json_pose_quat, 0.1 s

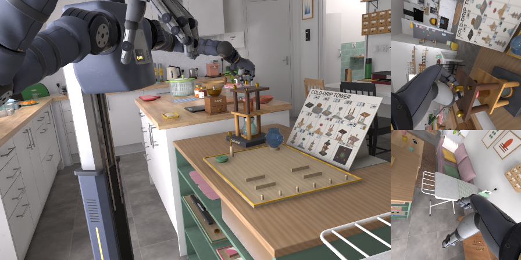R 374 -500 499, 0 0 -100, 100 0 0, 96, tips 15 -12 123, 21 106 124, 4 106 125, -13 107 122, -28 104 102. L 399 600 334, -14 56 -82, -95 -32 -5, 5, tips 15 -34 123, 15 -63 125, 6 -45 63, -10 -42 56, -22 -42 51. Base. Camera 564 -992 496, -27 93 -24, 96 25 -9
{"right": {"position": [0.374, -0.500, 0.499], "rotation": [0.000, -0.707, -0.707, 0.000], "gripper": 0.096, "thumb": [0.015, -0.012, 0.123], "index": [0.021, 0.106, 0.124], "middle": [0.004, 0.106, 0.125], "ring": [-0.013, 0.107, 0.122], "little": [-0.028, 0.104, 0.102]}, "left": {"position": [0.399, 0.600, 0.334], "rotation": [0.197, -0.779, 0.549, 0.232], "gripper": 0.005, "thumb": [0.015, -0.034, 0.123], "index": [0.015, -0.063, 0.125], "middle": [0.006, -0.045, 0.063], "ring": [-0.010, -0.042, 0.056], "little": [-0.022, -0.042, 0.051]}, "base": [0.000, 0.000, 0.000]}

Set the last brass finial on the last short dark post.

{"left": {"position": [0.400, 0.599, 0.324], "rotation": [0.198, -0.779, 0.549, 0.229], "gripper": 0.000, "thumb": [0.016, -0.044, 0.120], "index": [0.016, -0.053, 0.122], "ring": [-0.011, -0.042, 0.056]}}
